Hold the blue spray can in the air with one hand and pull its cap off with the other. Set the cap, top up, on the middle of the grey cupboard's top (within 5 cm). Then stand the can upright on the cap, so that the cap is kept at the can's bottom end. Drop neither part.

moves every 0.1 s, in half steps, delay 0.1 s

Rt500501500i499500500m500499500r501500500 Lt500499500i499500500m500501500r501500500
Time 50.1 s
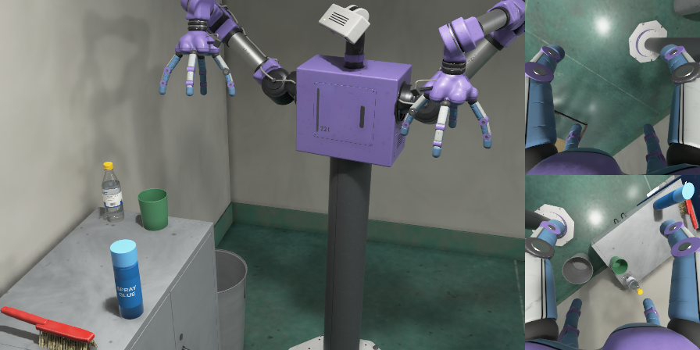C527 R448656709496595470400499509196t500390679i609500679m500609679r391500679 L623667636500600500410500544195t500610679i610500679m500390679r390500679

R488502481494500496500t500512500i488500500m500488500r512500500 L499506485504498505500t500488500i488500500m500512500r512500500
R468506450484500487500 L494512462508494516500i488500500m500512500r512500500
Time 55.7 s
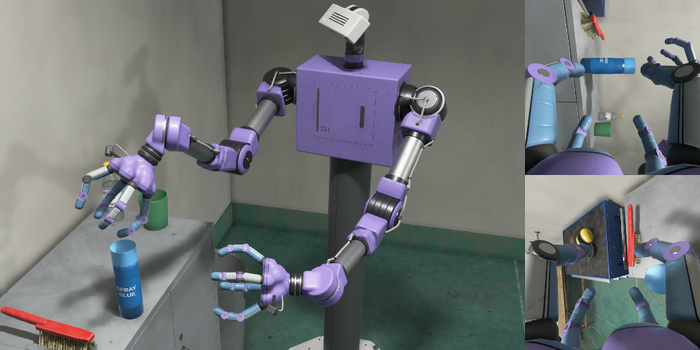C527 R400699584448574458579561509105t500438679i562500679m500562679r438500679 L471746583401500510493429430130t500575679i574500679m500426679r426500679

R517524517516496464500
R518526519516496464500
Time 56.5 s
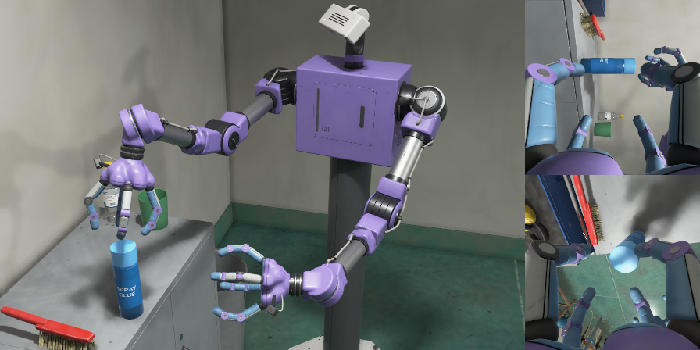C527 R407708591481593469595526520105t500438679i562500679m500562679r438500679 L471746583401500510493429430130t500575679i574500679m500426679r426500679

hold
R500504500t500501500i499500500m500499500r501500500
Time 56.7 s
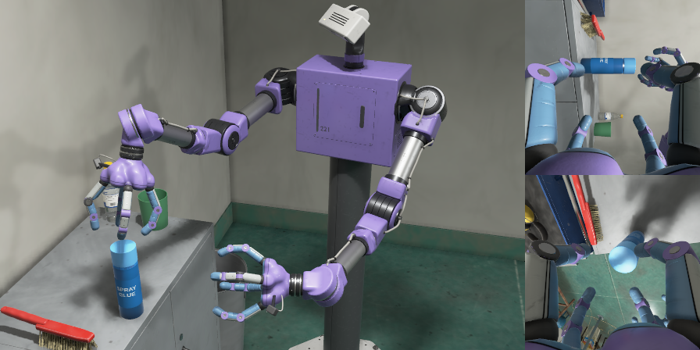C527 R407708591481593469595526520105t500438679i562500679m500562679r438500679 L471746583401500510493429430130t500575679i574500679m500426679r426500679

R501522502t500505500i495500500m500495500r505500500
R503542503
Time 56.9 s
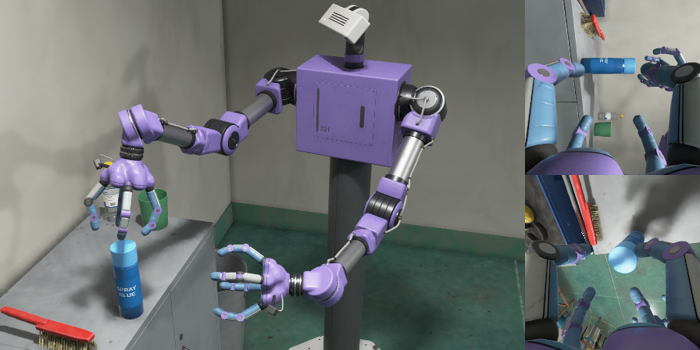C527 R408711591481593469595526520100t500441679i560500679m500560679r440500679 L471746583401500510493429430130t500575679i574500679m500426679r426500679

R503564503t500505500i495500500m500495500r505500500
R503578503i496500500m500496500r504500500
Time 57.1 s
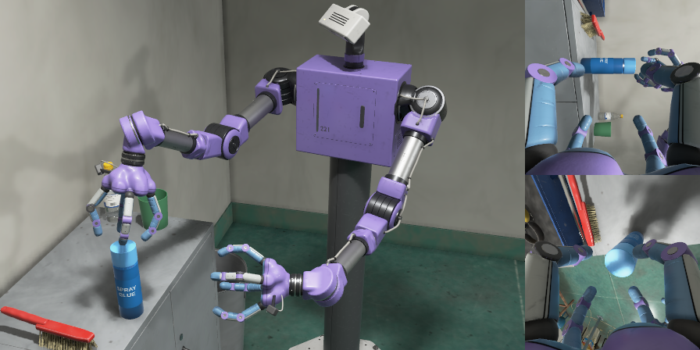C527 R408716592481593469595526520096t500443679i558500679m500558679r442500679 L471746583401500510493429430130t500575679i574500679m500426679r426500679

R501584504t500507498i489500498m500489498r511500498
R499578503t500503499i496500499m500496499r504500499
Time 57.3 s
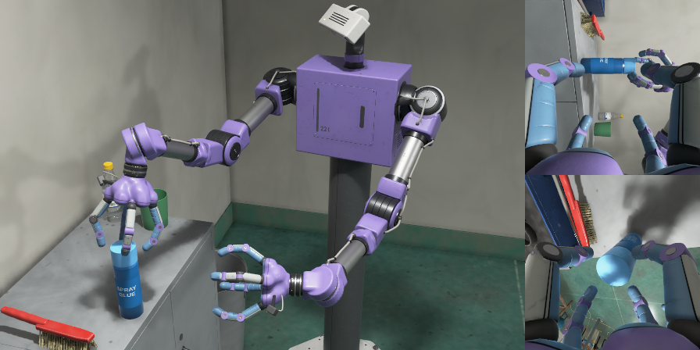C527 R408725592481593469595526520090t500445678i554500678m500554678r446500678 L471746583401500510493429430130t500575679i574500679m500426679r426500679

R500566500t500499500i502500500m500502500r498500500
R500556500t500503501i497500501m500497501r503500501
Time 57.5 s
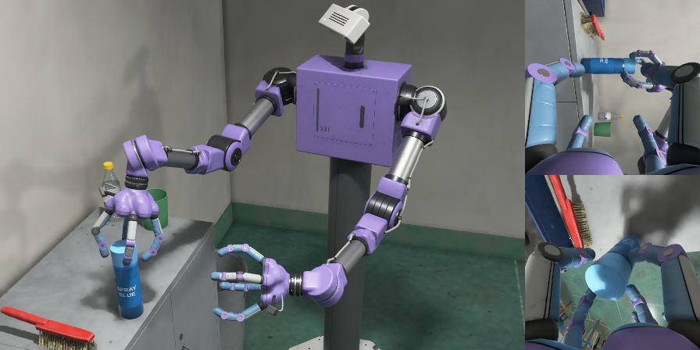C527 R408733592481593469595525520086t500447678i552500678m500552678r448500678 L471746583401500510493429430130t500575679i574500679m500426679r426500679

R500542500t500510501i490500501m500490501r510500501
R500532500r511500501
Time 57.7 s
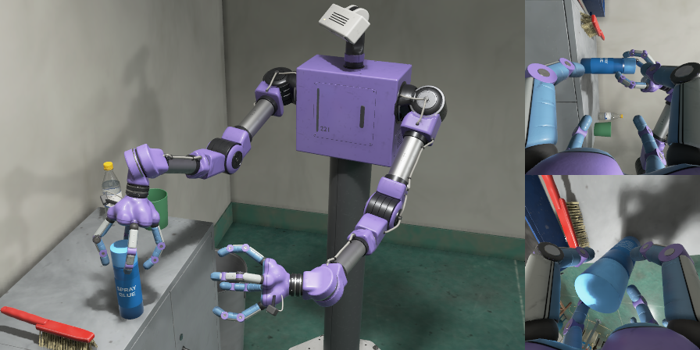C527 R408738592481593469595525520080t500450679i549500679m500549679r451500679 L471746583401500510493429430130t500575679i574500679m500426679r426500679

R500516500t500511500i488500500m500488500r511500500
Rt500502500i496500500m500496500r504500500
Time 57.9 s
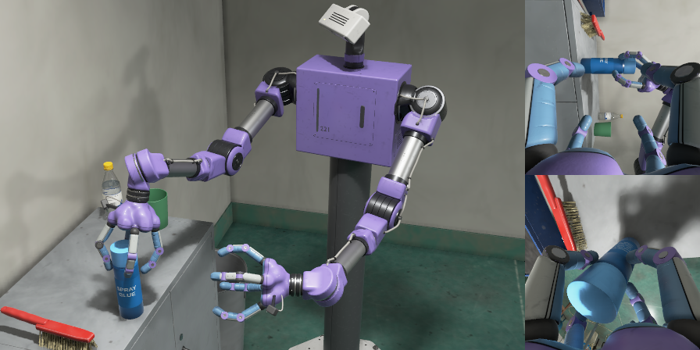C527 R408740592481593469595526520067t500456679i543500679m500542679r457500679 L471746583401500510493429430130t500575679i574500679m500426679r426500679

Rt500504498i495500498m500495498r506500497
Rt500510495i486500493m500488494r514500493
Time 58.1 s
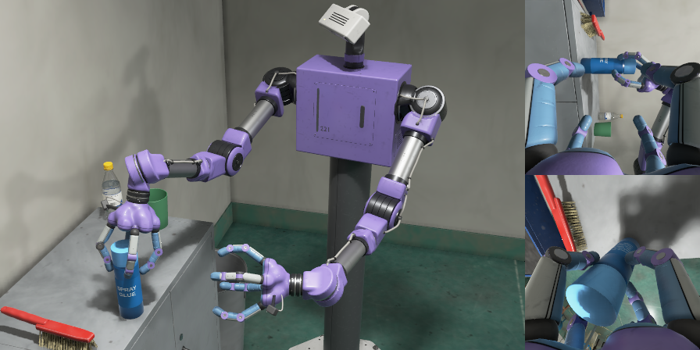C527 R408740592481593469595526520065t500456679i542500679m500541679r458500679 L471746583401500510493429430130t500575679i574500679m500426679r426500679

Rt500516493i478500490m500480491r522500490
hold
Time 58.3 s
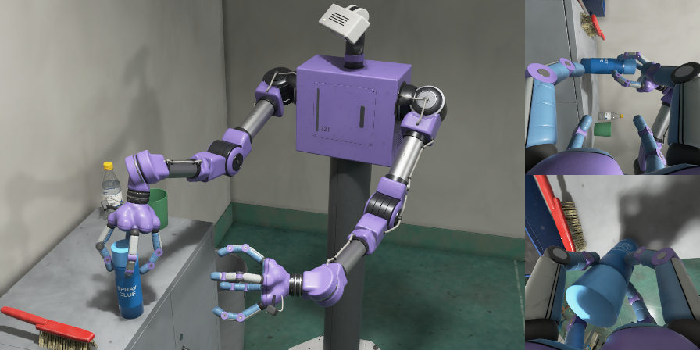C527 R408740592481593469595526520062t500458678i541500678m500540677r459501678 L471746583401500510493429430130t500575679i574500679m500426679r426500679

Rt500513495r520499492
hold
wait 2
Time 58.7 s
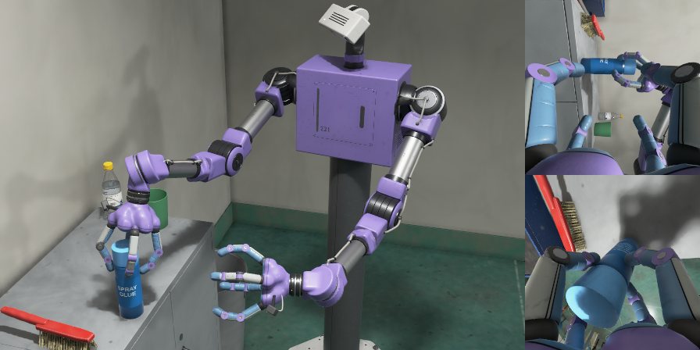C527 R408740592481593470595525520062t500458678i541500678m500540677r459501677 L471746583401500510493429430130t500575679i574500679m500426679r426500679

hold
R500496500
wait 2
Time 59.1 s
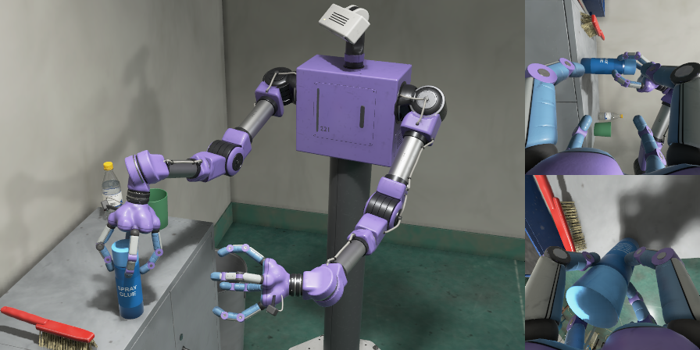C527 R408740592482593469595525520062t500458678i541500678m500540677r459501677 L471746583401500510493429430130t500575679i574500679m500426679r426500679

R500470500
R506444500
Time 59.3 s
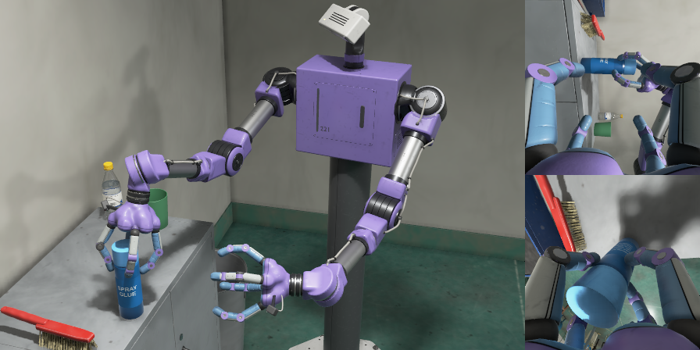C527 R408738592481593470595525520062t500458678i541500678m500540677r459501677 L471746583401500510493429430130t500575679i574500679m500426679r426500679

R534430493500496500500
R565438490500490500500
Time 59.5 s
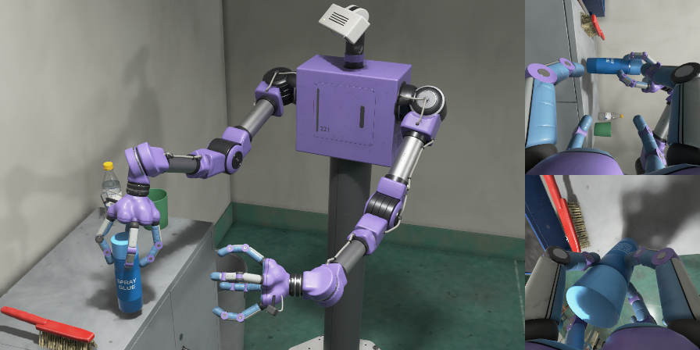C527 R411731592482593469594526521062t500458678i541500678m500540677r459501677 L471746583401500510493429430130t500575679i574500679m500426679r426500679

R590456484500486500500
R603476484502486499500
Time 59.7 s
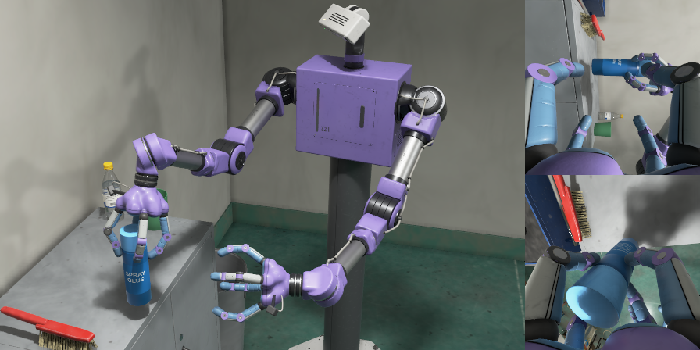C527 R420726590483593468593526526062t500458678i541500678m500540677r459501677 L471746583401500510493429430130t500575679i574500679m500426679r426500679

R609486482502484499500
R608488484502484499500
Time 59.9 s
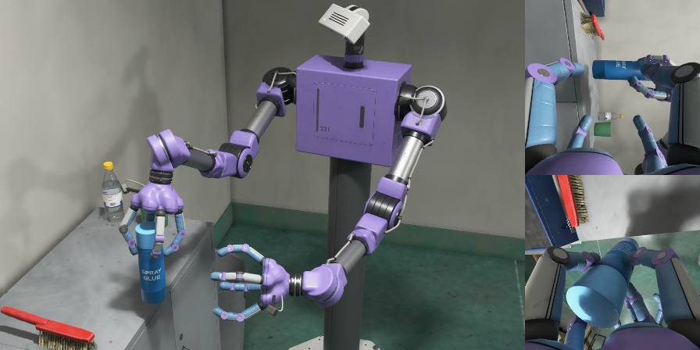C527 R434724588485593467591526532062t500458678i541500678m500540677r459501677 L471746583401500510493429430130t500575679i574500679m500426679r426500679

R597490486502486499500i479499491r519498492
R585490487501488497500
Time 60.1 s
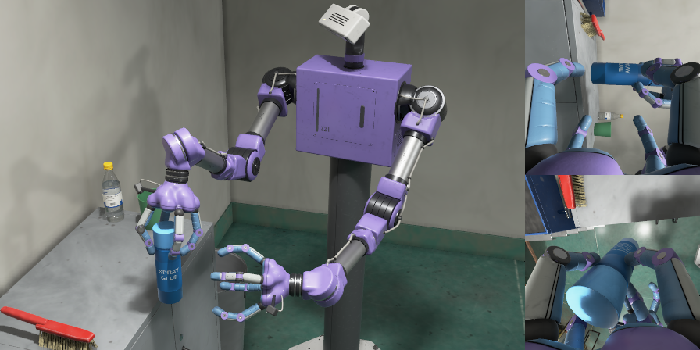C527 R444723586486593467589526537062t500458678i541500678m500540677r459500677 L471746583401500510493429430130t500575679i574500679m500426679r426500679

R567492489501490497500
R548492492500492500500
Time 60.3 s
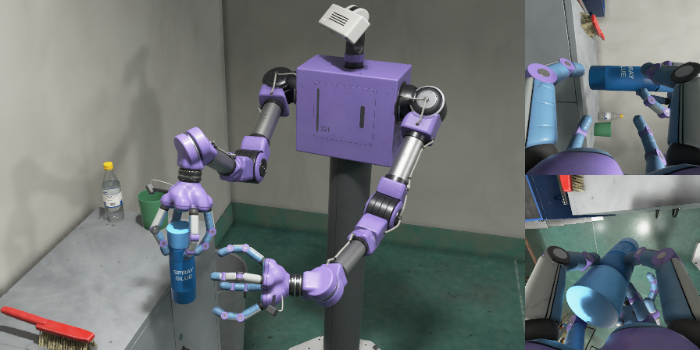C527 R450722586488593466588526539062t500458678i541500678m500540677r459500677 L471746583401500510493429430130t500575679i574500679m500426679r426500679

R526496496
hold
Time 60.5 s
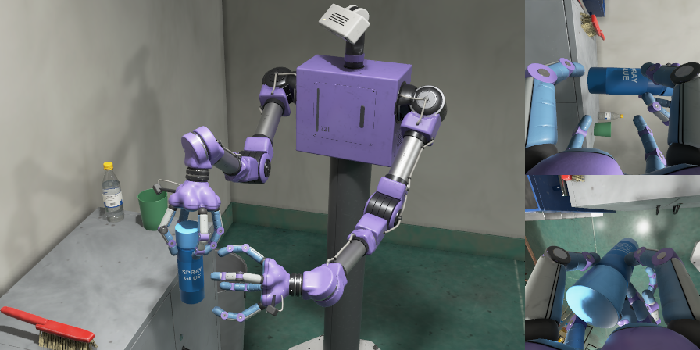C527 R453722585488593466588526541062t500458678i541500678m500540677r459500677 L471746583401500510493429430130t500575679i574500679m500426679r426500679

hold
hold
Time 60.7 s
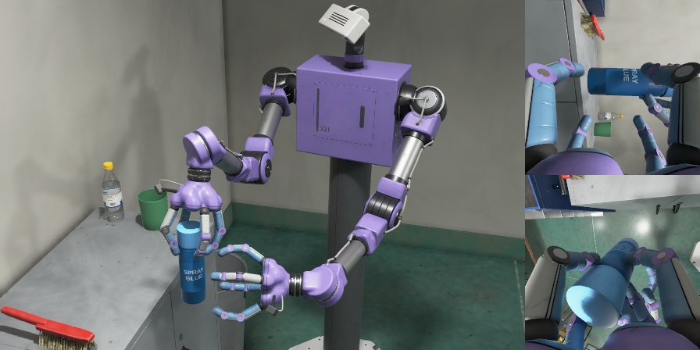C527 R453722585488593466588526541062t500458678i541500678m500540677r459500677 L471746583401500510493429430130t500575679i574500679m500426679r426500679

R502498499
L487500501498500501500t500498500i497500500m500503500r503500500
L464500501496500501500t500494499i491500499m500509499r509500499
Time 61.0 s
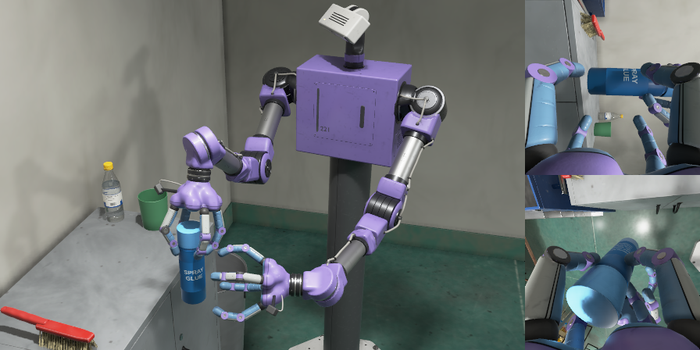C527 R453722585488593466588526541062t500458678i541500678m500540677r459500677 L471746582401500510493429430130t500575679i574500679m500426679r426500679

L443498503496500500500t500498500i497500500m500503500r504500500
L436498506496500500500i501500500m500499500r499500500
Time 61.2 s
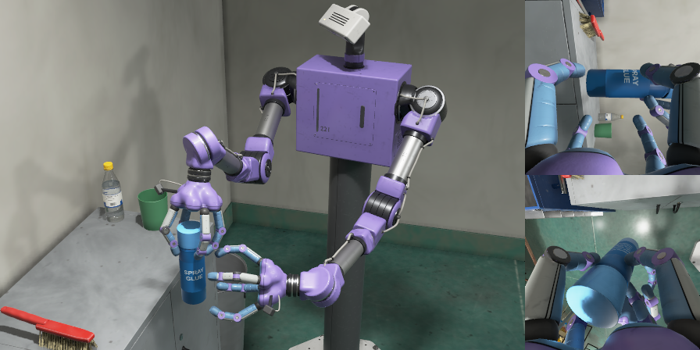C527 R453722585488593466588526541062t500458678i541500678m500540677r459500677 L464746583401500511493428431120t500571679i569500679m500431679r431500678

L442498505t500490500i490500500m500510500r509500500
L455500505t500488500i488500500m500512500r512500500
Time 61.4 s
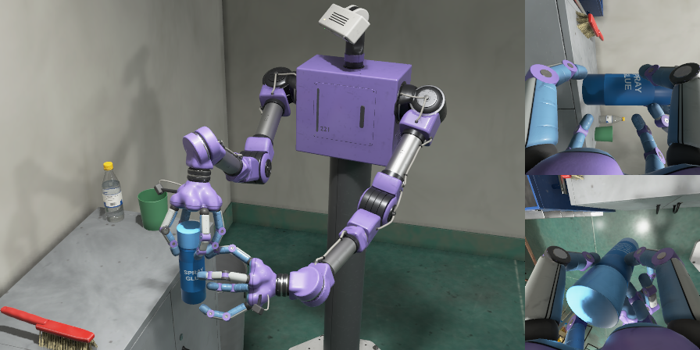C527 R453722585488593466588526541062t500458678i541500678m500540677r459500677 L459745583401499511493427432123t500572679i571500679m500429679r430500679

Rr519497493 L471500503t500488500i488500500m500512500r512500500
Lt500488500i488500500m500512500r512500500
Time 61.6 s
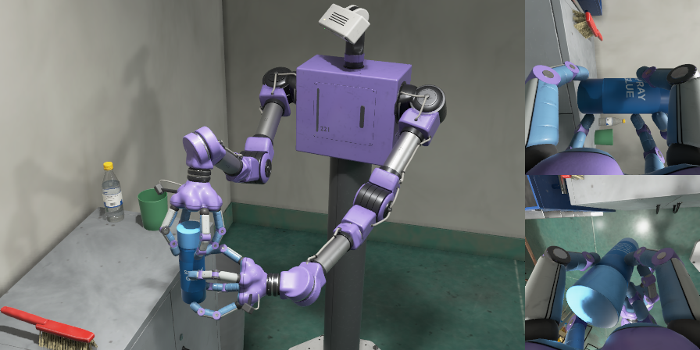C527 R453722585488593466588526541062t500458678i541500678m500540677r459500677 L455746584401499511493427432103t500562679i561500679m500439679r439500679

Lt500488500i488500500m500512500r512500500
Lt500496499i494500499m500506499r506500499
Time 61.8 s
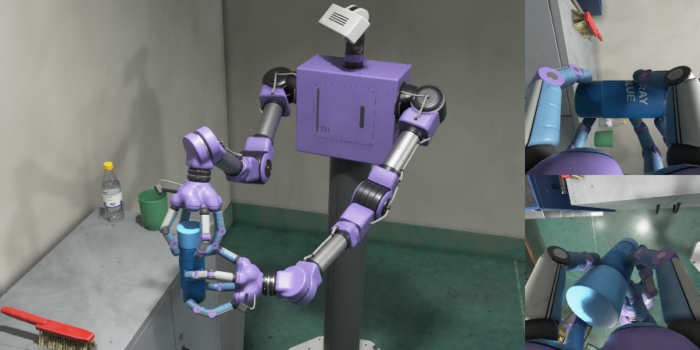C527 R453722585488593466588526541062t500458678i541500678m500539677r459500677 L454746584401500511493427432096t500558680i557501679m499442679r443499679

L500502500t500487495i481499494m502520494r519502494
Lt500477492i469498488m503533488r533502488
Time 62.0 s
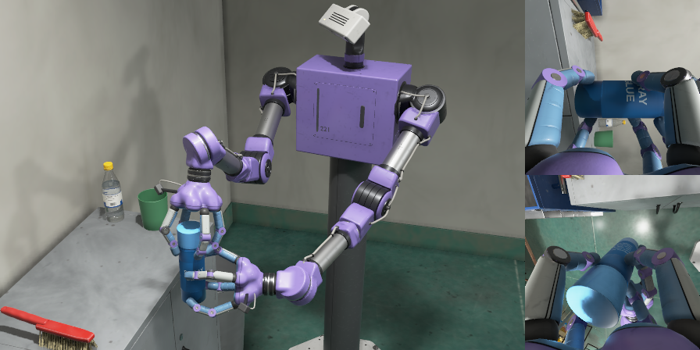C527 R453722585488593466588526541062t500458678i541500678m500539677r460500677 L454745584401500511493427432094t500557680i555502679m498444679r444498679

Lt500474491i466496487m503536486r535503487
Lm506533488r533506488
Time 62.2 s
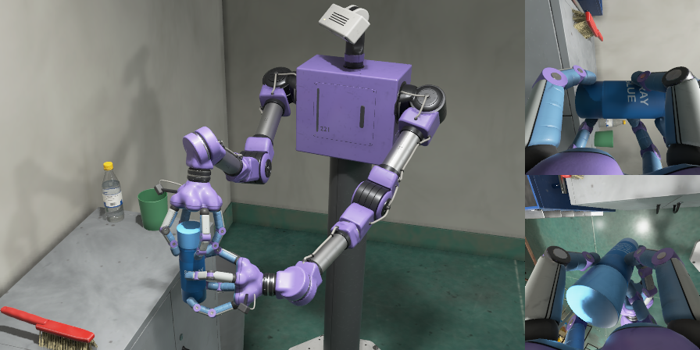C527 R453722585488593466588526541062t500458678i541500678m500539677r460500677 L454746584401500511493427432086t500555678i550505677m494450677r450494677

Li471491489m509529489r529510489
R500496500500500500500 Li471490489m511528490r529512489
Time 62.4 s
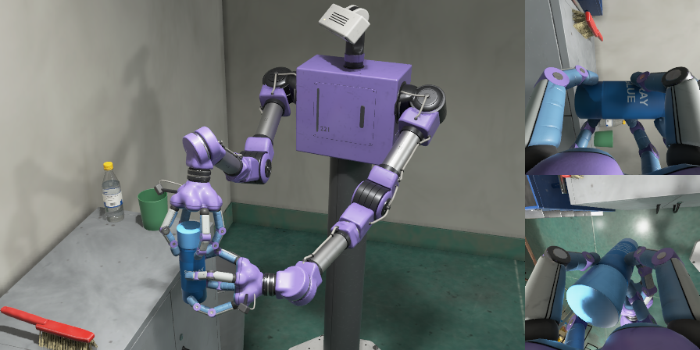C527 R453722585489593466588525541062t500458678i541500678m500539677r460500677 L454746584401500511493427432085t500555678i550505677m494450677r450494677

Li471489489r529513489
Lm512528489r529514489
R500500500t500507498i489499496m500491497r509498497 Li471488489m513528489r529515489
Rt500500499i499500500m500499500r501500500 Lm514528489r529516488
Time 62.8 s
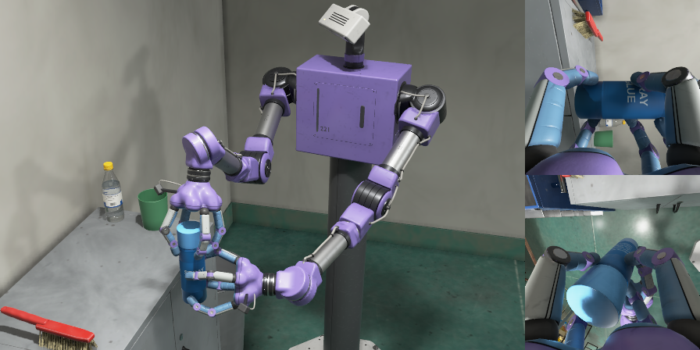C527 R453722585489593466588525541062t500458678i541500678m500539677r460500677 L454746584401500511493427432085t500555678i550505677m494450677r450494677

R500498500t500498500i502500500m500502500r498500500 Li471486488r529517488
Rt500496500i504500500m500504500r496500500 Lm515528489r529519488
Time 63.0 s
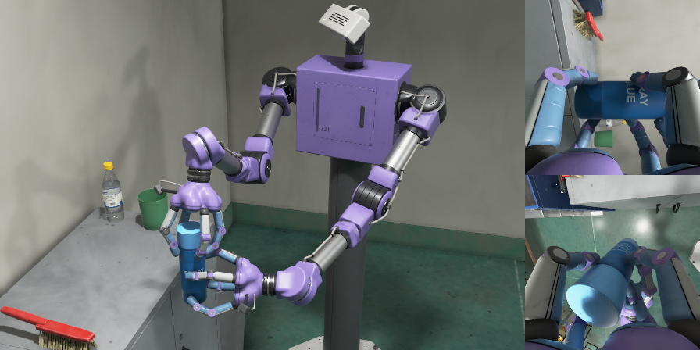C527 R453723585489593466588525541065t500457678i542500678m501541678r459501678 L454746584401500511493427432085t500555678i550505677m494450677r450494677

Rt500493500i507500500m500508500r492499500
Rt500494500i508500500m499510500r492500500 Lt500475491i470485488m516528489r528521488
